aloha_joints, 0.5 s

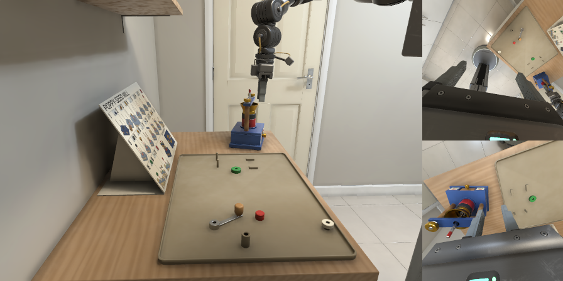R joints 64 109 -88 126 -64 -9 138, 206 -587 1080, 4 -3 -100, 54 84 0, 38. L joints 154 -13 -132 87 -27 64 -156, 454 -49 1432, 0 0 -100, 0 -100 0, 110. Torso joints 935. Base. Camera 876 193 1275, -48 -81 -34, -86 51 -1
[2.683, -0.221, -2.307, 1.517, -0.463, 1.115, -2.723, 1.00, 1.112, 1.899, -1.543, 2.195, -1.118, -0.151, 2.405, 0.35, 0.935, 0.000, 0.000, 0.000]

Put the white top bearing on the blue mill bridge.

[2.682, -0.220, -2.308, 1.516, -0.462, 1.115, -2.724, 1.00, 1.043, 1.583, -1.584, 2.338, -1.109, -0.423, 2.494, 0.37, 0.935, 0.000, 0.000, 0.000]
